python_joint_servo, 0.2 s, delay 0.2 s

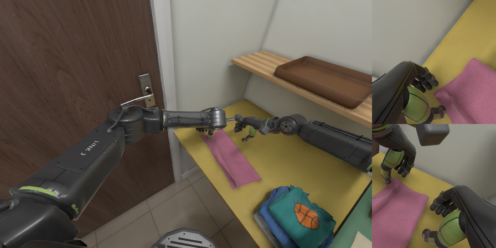R joints 75 52 -92 88 91 -30 3, 570 -189 70, 2 25 -97, 85 51 15, 38, tips 15 20 124, 21 74 125, 4 74 125, -12 74 122, -28 76 109. L joints 78 2 -98 69 45 -79 95, 578 -31 43, -1 0 -100, -95 -32 1, 41, tips 15 -19 125, 21 -74 126, 4 -75 125, -13 -75 121, -27 -77 109. Torso joints 351. Base. Head 8 45. Camera 104 9 582, 70 10 -71, 14 -99 0
right.servo_j([1.309, 0.907, -1.598, 1.533, 1.583, -0.524, 0.044])
right.gripper.move(0.038)
right.move_thumb(0.015, 0.020, 0.124)
right.move_index(0.021, 0.074, 0.125)
right.move_middle(0.004, 0.074, 0.125)
right.move_ring(-0.012, 0.074, 0.122)
right.move_little(-0.028, 0.076, 0.109)
left.servo_j([1.370, 0.040, -1.710, 1.210, 0.780, -1.373, 1.658])
left.gripper.move(0.041)
left.move_thumb(0.015, -0.019, 0.125)
left.move_index(0.021, -0.074, 0.126)
left.move_middle(0.004, -0.075, 0.125)
left.move_ring(-0.013, -0.075, 0.121)
left.move_little(-0.027, -0.077, 0.109)
torso.move(0.351)
base.move(0.000, 0.000, 0.000)
head.move(0.136, 0.789)

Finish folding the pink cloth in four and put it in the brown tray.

right.servo_j([1.283, 0.877, -1.563, 1.454, 1.748, -0.545, -0.153])
right.move_thumb(0.014, 0.020, 0.124)
right.move_little(-0.027, 0.077, 0.109)
left.servo_j([1.356, 0.000, -1.702, 1.157, 0.776, -1.427, 1.726])
left.move_index(0.021, -0.075, 0.126)
left.move_ring(-0.013, -0.076, 0.121)
head.move(0.135, 0.791)
